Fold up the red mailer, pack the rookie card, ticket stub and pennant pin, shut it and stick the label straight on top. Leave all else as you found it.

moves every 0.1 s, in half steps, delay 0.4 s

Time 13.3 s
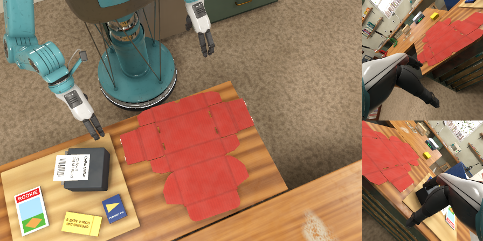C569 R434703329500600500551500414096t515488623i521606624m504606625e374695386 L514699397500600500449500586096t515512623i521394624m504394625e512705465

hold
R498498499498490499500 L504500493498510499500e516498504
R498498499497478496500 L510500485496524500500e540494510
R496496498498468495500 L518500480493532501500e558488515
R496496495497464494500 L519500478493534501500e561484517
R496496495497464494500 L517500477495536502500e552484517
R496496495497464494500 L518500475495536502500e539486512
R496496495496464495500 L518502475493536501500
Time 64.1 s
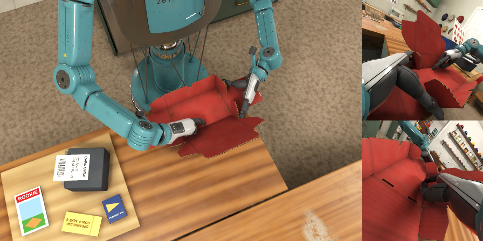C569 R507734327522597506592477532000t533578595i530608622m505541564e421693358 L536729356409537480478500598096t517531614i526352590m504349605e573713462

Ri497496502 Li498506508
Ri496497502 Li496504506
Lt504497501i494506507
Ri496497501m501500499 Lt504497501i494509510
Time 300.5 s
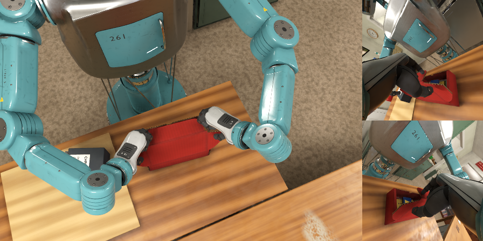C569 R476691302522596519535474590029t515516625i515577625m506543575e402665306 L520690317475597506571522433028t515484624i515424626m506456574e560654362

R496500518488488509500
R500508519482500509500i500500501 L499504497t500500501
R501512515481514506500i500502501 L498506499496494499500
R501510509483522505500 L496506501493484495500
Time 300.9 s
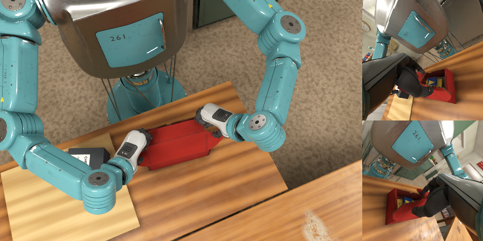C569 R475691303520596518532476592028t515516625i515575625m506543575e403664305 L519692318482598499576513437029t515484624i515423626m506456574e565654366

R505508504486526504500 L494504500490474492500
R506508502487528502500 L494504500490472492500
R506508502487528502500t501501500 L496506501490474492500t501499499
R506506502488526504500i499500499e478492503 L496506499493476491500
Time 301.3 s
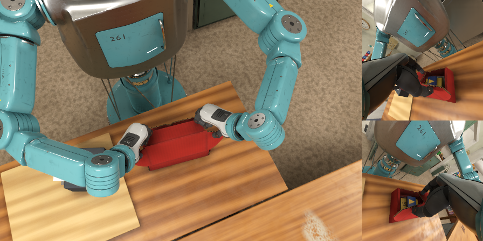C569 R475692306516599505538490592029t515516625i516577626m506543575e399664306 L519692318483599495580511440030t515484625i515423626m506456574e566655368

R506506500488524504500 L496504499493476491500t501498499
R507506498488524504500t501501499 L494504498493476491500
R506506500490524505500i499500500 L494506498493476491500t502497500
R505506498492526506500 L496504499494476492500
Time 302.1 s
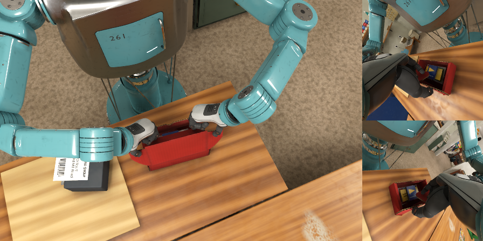C569 R477694305507598482570508571029t514516624i515578625m506543575e392662306 L517694317503598481596492475030t514485624i515423626m506456574e574654376

R504504499496526501500t501508499m500500497 L496504499499474497500i499500499
R503504499497524501500t501506500i500497500m500500497 L496504499499476497500t504496500
R502502501497520501500t501503500i499500500m500500497 L496502499499480497500
Rt501502500i499502500m500500497 L498502499t503497500i499500500
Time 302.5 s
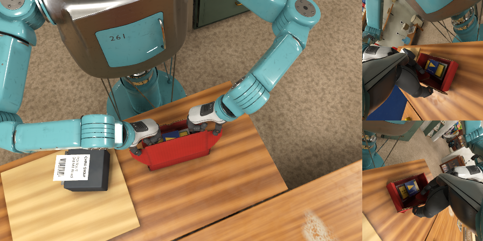C569 R477695305501597477581513558024t515519624i516573625m506543572e391662306 L517695316510597479599488491030t514484624i516423626m506456574e575653378

Rt501501500i500503500 Lt502494500i500504500m500500499
Rt501501500m500500501 Lt501490499i500508499m500500497
Rt501501500 Li500508499
Rt501501500i499502500m500500503 Lt502491499m500500497
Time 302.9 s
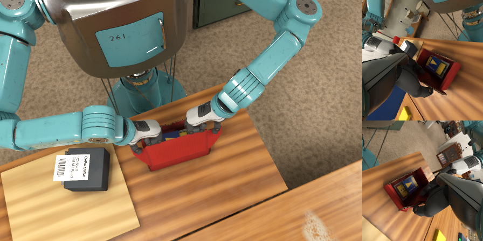C569 R478695305497597475588515546022t514520624i516570625m506543569e391662306 L517695316515597480599486504030t514485624i516423625m506456574e576653379

Rt501497501i499504501m500500505 Lt503494500i500503500m500500497
R502502501501506498500 L498502499499496502500t503497500i499500500m500500497
R502502505502518494500t502497500 L497502501499486504500t502498500i499499500m500500497
R506504508503528492500i500501500 L494502504499480504500m500500499
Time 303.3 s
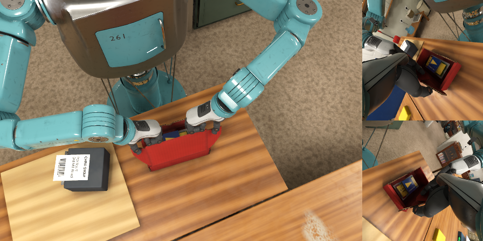C569 R478695305497597475588514546024t514519624i516573625m506543570e391662306 L517695316515597480599486504026t513483624i516427625m506456571e576653379

R507504509503530492500t503501500 L494502506499478504500t503498500i499498500m500500501
R512504508503526492500t504502500 L492504506498476506500m500500502
R514504509502518494500m500501501 L488504504497474508500m500500503
R512504508503508492500t506506500 L486504504499476508500t504497500i499497500
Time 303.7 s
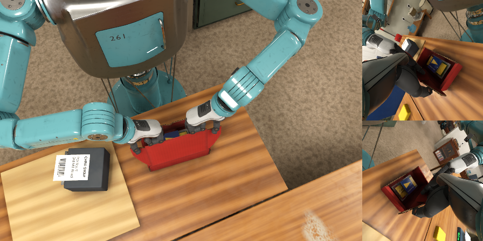C569 R478695306497597477592511536031t513514624i515576626m506543574e389663307 L516695317515597481599488511028t511484624i516427625m506456568e577653380

R508502507504494489500t507508500i499503500e486504504 L485502501499482508500t505495500i500499500m500500502
R502500507505480485500t508511500 L485502501499492508500m500500502
R499498508506474483500t508514500 L489500502498506512500t505490500i500501501
R499500508507474481500t507516499 L492498504497520516500t505485499i500503500m500500499
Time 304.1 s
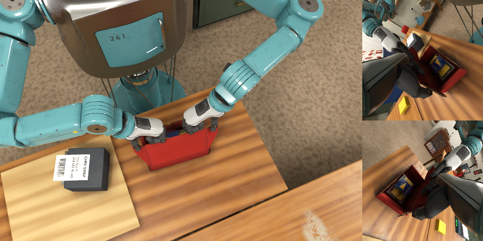C569 R480696308499598478597506525035t511509624i516575625m506543574e389665307 L514696317514597482596492528030t511487624i516427625m506457570e578654383

R498500506510476478500t506517499i500499500 L496498505496526518500t505483499i500505500m500500497
R497500503514478473500t504518499 L498498506495526520500t504484499i499503499
R496498501514478471500t502515499 L501498504498524525500t504486500i499501500m500500497
R496498501514480473500t500512499 L501498503498522529500t502491499i499498500m500500497
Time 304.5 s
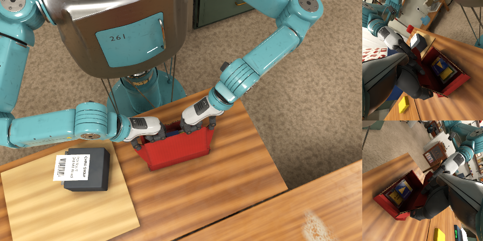C569 R480695309513598483592495539038t516508625i515578625m506544575e384666309 L513696318506598480597499525032t511490624i517429625m506457572e579656385

R502500501509486480500t500509499 L503498503498520531500t501494500i499496501m500499498
R506500500507492486500t499508499 L504498501498518529500t501496500m500499500
Rt498507499 L498500499498514523500i500497500m500500502
Rt497506499 L494502498498510516500t501496500m500501503
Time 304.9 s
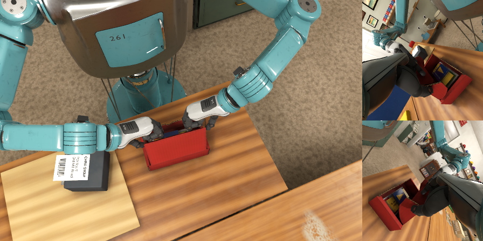C569 R479694310534594497581472552026t519520624i515577625m506544575e379671312 L512695319483596479598518506025t514483624i516431625m506456567e580661388

R506502502t496506499 Lt500499500i500495500m500501507
Rt495505499
Lt500498499
Rt496504499 L496502499t500496499
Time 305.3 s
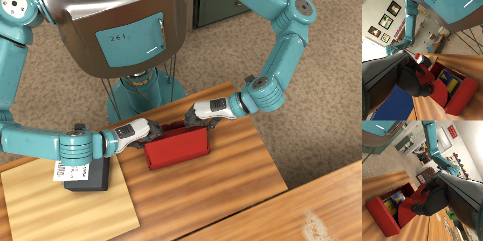C569 R480694310538593500579468553026t519520624i515577625m506544575e378672314 L512694319469593479595531498028t515485625i516427625m506456569e579666389

L496502499t500495499
R500500500500500500500t498503499 L500500500500500500500t500494500
Rt498503499 Lt500493500
Rt499502500
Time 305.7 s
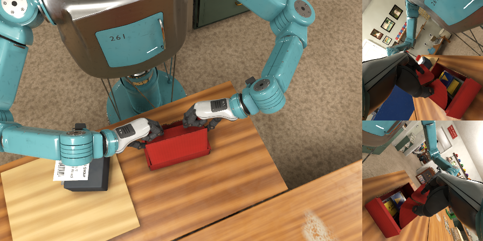C569 R480694310538593500579468553026t515520624i515577625m506544575e378673314 L512694319468592479595532497032t515487624i515423625m506457574e579666389

Lt501493500
Rt499502500 Lt501493500
Rt500502500i501498500 Lt501493500
R503502499 L496502499t501493500
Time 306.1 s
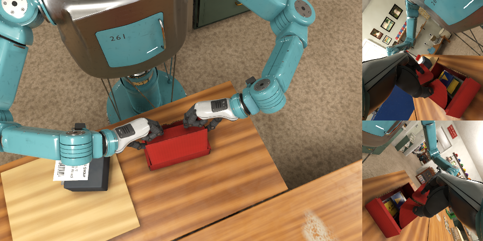C569 R480694310538593500579468552027t514519624i515578625m506544575e378672314 L512694319468593479595532498031t514486624i515423625m506457574e579666389

R504504499498498499500t500502500 L491504497499502502500
R504506499498496499500t500502500 L489506496501504503500t501493499
Rt500502500i500499500
Lt501493499
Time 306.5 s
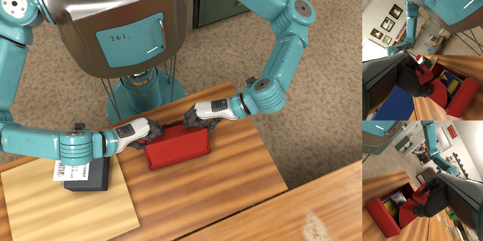C569 R480694310538593500579468552028t514518624i515577625m506544575e378672314 L512694319468593479595532498030t515484625i515423625m506457574e579666389

L496502499
Rt499502500i499499500
hold
Rt499501500i499500500 Lt500494500
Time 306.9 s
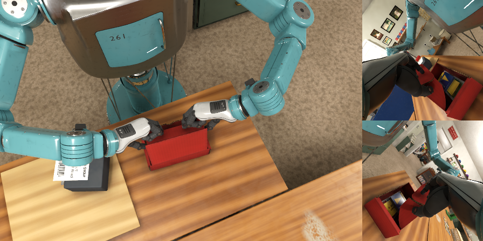C569 R480694310538593500578468554028t515517624i516577625m506544575e378673313 L511694319467592480594533497028t516483624i515423625m506457574e578666388

R502506501500498500500 L496502501500502500500i499501500
R500512511499490502500 L494508511499512497500t499495500
R497518520498482506500 L491516520500520494500
R497524527496480511500 L489522526500518489500
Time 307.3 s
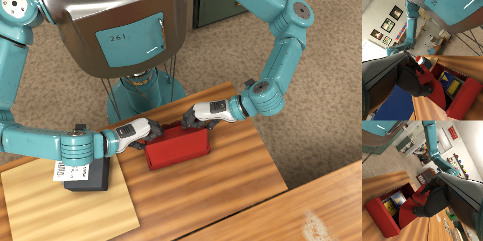C569 R480694310538592500578468554028t515517624i515576625m506544575e378673313 L511695319467592480594533497028t516483624i515423625m506457574e578666388

R496526528493484514500t501503500 L488522528499514485500
R496526528490490516500 L491524526500510483500t499498499
R497526527488494515500 L489528524498508480500t500499499i501500500
R498528525489496513500m500499500 L490528522498506482500t500501499
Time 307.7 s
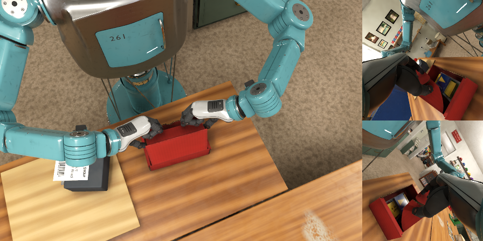C569 R480697313534594502574472561030t514516624i515577625m506544575e380673313 L510697322470594483595528487025t515481625i514423625m506457574e577667387

R500526519490498511500 L492526516497504484500t500502500
R499516510t500499500 L497516509t500504501
R499506504499498504500
R500500500
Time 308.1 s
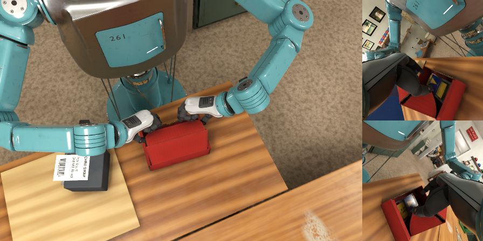C569 R478703319524597496572485567027t515518624i515577626m506544575e383673312 L508703327481597484597516481024t515479624i515423625m506457574e577666387

R501498498500500500500
hold
L500498500500498500500
R492484506500512500500 L506482508500488500500
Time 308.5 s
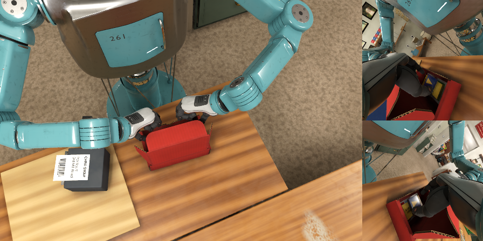C569 R478705320521598494572489568027t515517624i515577625m506543574e384673312 L507705329485597483597512481028t515483625i515423625m506457574e577666387

R481462510501526498500 L513462517502476501500
R475446510503532499500 L518448521501468503500
R474444508503534499500 L519444519501466503500e532464543
R479442499503534499500 L518442509501464503500
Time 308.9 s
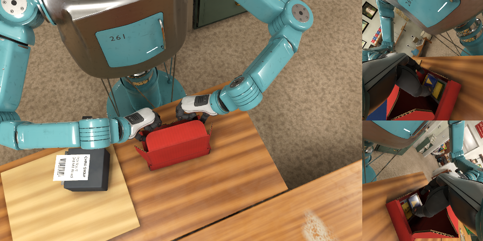C569 R477704320521598493574489566027t515517624i515577625m506543574e382672312 L508704329486597483598512484028t515483625i515423625m506457574e578666388

R486440491503534499500 L517442500502464501500
R495444477503536499500 L516444484502466501500
R502450465503536499500 L515450469501466503500
R510466455503536499500 L514464454501466503500
